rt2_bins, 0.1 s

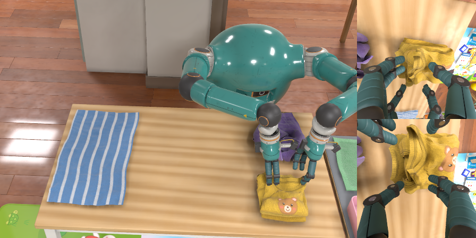R 653 -42 879, 13 16 -98, 99 -8 12, 50, tips 0 -35 146, 12 32 147, -12 32 146. L 657 55 885, 9 -16 -98, 99 -4 10, 48, tips 0 34 145, 12 -32 146, -12 -32 146. Base. Camera 1581 -403 1993, -73 5 -68, 5 100 2

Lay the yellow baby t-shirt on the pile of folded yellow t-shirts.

0 129 128 127 129 133 128 171 128 124 130 128 131 129 128 131 129 129 128 126 129 132 128 169 128 131 129 128 125 129 128 125 129 128 128 128
